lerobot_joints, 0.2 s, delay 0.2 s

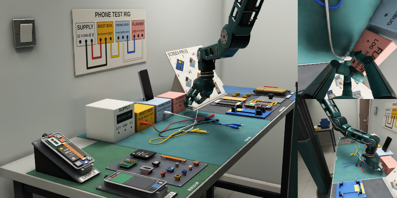R joints 37 26 51 -3 -83 -37, 492 -253 37, 56 2 -83, 83 -1 56, 25, tips 0 29 105, 14 8 157, -15 8 157. Torso joints 819. Base. Camera -381 1265 454, 57 -79 -22, -81 -59 -1
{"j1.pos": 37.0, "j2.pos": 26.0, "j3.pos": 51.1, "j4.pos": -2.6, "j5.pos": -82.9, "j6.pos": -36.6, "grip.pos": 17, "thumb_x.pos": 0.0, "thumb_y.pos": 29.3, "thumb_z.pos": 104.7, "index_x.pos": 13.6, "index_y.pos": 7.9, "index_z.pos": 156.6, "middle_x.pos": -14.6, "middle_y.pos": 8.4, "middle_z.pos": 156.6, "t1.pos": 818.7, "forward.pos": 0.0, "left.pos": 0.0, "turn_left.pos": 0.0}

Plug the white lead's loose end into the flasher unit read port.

{"j1.pos": 37.5, "j2.pos": 29.7, "j3.pos": 45.5, "j4.pos": -4.4, "j5.pos": -79.5, "j6.pos": -39.0, "grip.pos": 6, "thumb_x.pos": 0.0, "thumb_y.pos": 29.5, "thumb_z.pos": 105.6, "index_x.pos": -1.6, "index_y.pos": -0.7, "index_z.pos": 148.7, "middle_x.pos": 0.2, "middle_y.pos": 0.1, "middle_z.pos": 150.2, "t1.pos": 818.7, "forward.pos": 0.2, "left.pos": 0.0, "turn_left.pos": 0.0}
